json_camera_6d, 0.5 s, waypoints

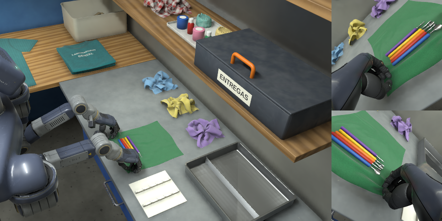R -157 245 1487, -3 79 62, 84 -31 44, 0, tips 16 46 118, 20 58 123, 4 61 123, -12 62 122, -28 65 109. L -261 122 1636, -3 79 62, -92 22 -32, 5, tips 16 -41 120, 21 -58 124, 4 -65 124, -13 -65 122, -28 -67 109. Base. Camera 1126, 4 -79 -62
{"right": {"position": [-0.157, 0.245, 1.487], "rotation": [-0.537, -0.532, 0.654, 0.843, -0.314, 0.437], "gripper": 0.000, "thumb": [0.016, 0.046, 0.118], "index": [0.020, 0.058, 0.123], "middle": [0.004, 0.061, 0.123], "ring": [-0.012, 0.062, 0.122], "little": [-0.028, 0.065, 0.109]}, "left": {"position": [-0.261, 0.122, 1.636], "rotation": [0.391, 0.578, -0.717, -0.920, 0.222, -0.323], "gripper": 0.005, "thumb": [0.016, -0.041, 0.120], "index": [0.021, -0.058, 0.124], "middle": [0.004, -0.065, 0.124], "ring": [-0.013, -0.065, 0.122], "little": [-0.028, -0.067, 0.109]}, "base": [0.000, 0.000, 0.000]}

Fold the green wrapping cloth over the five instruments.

{"right": {"position": [-0.158, 0.249, 1.488], "rotation": [-0.537, -0.531, 0.656, 0.843, -0.313, 0.437], "gripper": 0.001, "thumb": [0.016, 0.040, 0.122], "index": [0.021, 0.055, 0.124], "middle": [0.004, 0.060, 0.124], "ring": [-0.012, 0.056, 0.122], "little": [-0.028, 0.058, 0.109]}, "left": {"position": [-0.262, 0.124, 1.638], "rotation": [0.392, 0.578, -0.716, -0.920, 0.220, -0.325], "gripper": 0.023, "thumb": [0.015, -0.027, 0.125], "index": [0.021, -0.066, 0.126], "middle": [0.004, -0.064, 0.125], "ring": [-0.012, -0.065, 0.122], "little": [-0.027, -0.067, 0.109]}, "base": [0.000, 0.000, 0.000]}
